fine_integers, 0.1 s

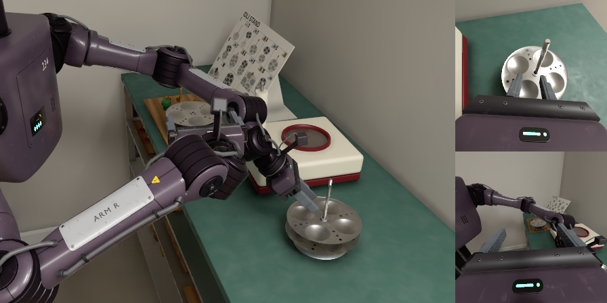R 472 -51 367, -26 96 -9, 96 27 2, 110. L 718 73 107, 71 3 -71, 4 -100 1, 36. Base. Camera 574 -923 837, -5 85 -52, 100 8 4
47230,-5112,36749,-10495,-14101,-9938,11000,71758,7283,10735,-28916,-658,-11960,3602,0,0,0

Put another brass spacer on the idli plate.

47179,-5083,36768,-10501,-14111,-9944,11000,68192,10595,12765,-28811,-1028,-11909,3632,-3,-7,-1
